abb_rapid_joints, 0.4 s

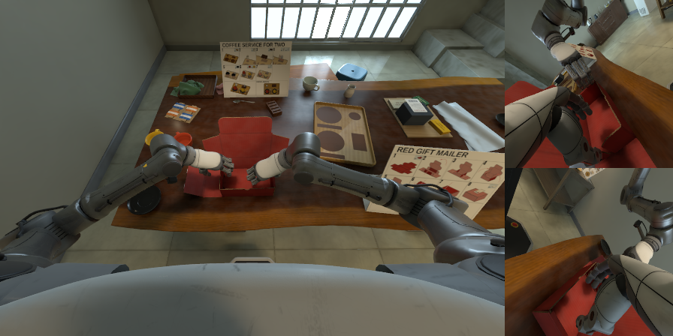R joints 31 41 -57 126 52 -63 -38, 472 -46 143, 33 4 -94, -28 96 -6, 61, tips 12 12 133, 25 91 135, 6 89 135, -11 90 132. L joints 19 46 -40 124 61 -58 -34, 494 135 136, 18 -9 -98, -8 99 -10, 63, tips 12 -11 134, 25 -91 135, 7 -91 135, -11 -92 131. Torso joints 822. Base. Head 0 57. Camera 124 0 757, 54 0 -84, 0 -100 0
T_ROB_R: MoveAbsJ [30.8,40.9,-57.0,126.2,52.2,-62.6,-37.9], vmax, fine, tool0;
T_ROB_R: g_MoveTo 61.3;
T_ROB_R: Set_thumb [12.4,12.5,133.4];
T_ROB_R: Set_index [24.8,90.9,135.3];
T_ROB_R: Set_middle [6.4,89.1,135.2];
T_ROB_R: Set_ring [-11.5,89.6,131.6];
T_ROB_L: MoveAbsJ [18.8,46.4,-40.4,123.7,61.4,-58.1,-33.6], vmax, fine, tool0;
T_ROB_L: g_MoveTo 63.5;
T_ROB_L: Set_thumb [12.1,-11.1,134.2];
T_ROB_L: Set_index [25.3,-91.0,135.3];
T_ROB_L: Set_middle [6.8,-90.7,135.5];
T_ROB_L: Set_ring [-11.0,-91.7,131.5];
Set_torso [821.7];
Set_base [0.0,0.0,0.0];
Set_head [0.0,57.2];

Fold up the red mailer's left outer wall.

T_ROB_R: MoveAbsJ [31.8,35.6,-53.8,117.7,53.7,-63.5,-27.7], vmax, fine, tool0;
T_ROB_R: g_MoveTo 58.0;
T_ROB_R: Set_thumb [12.1,13.7,133.7];
T_ROB_R: Set_index [24.8,88.3,136.3];
T_ROB_R: Set_middle [6.3,88.8,135.2];
T_ROB_R: Set_ring [-11.5,89.2,131.6];
T_ROB_L: MoveAbsJ [9.8,57.2,-32.0,123.1,75.9,-49.8,-49.7], vmax, fine, tool0;
T_ROB_L: g_MoveTo 63.6;
T_ROB_L: Set_thumb [11.8,-11.6,134.1];
T_ROB_L: Set_index [25.3,-90.4,135.3];
T_ROB_L: Set_middle [6.8,-90.4,135.5];
T_ROB_L: Set_ring [-10.9,-91.2,131.5];
Set_head [0.1,57.1];
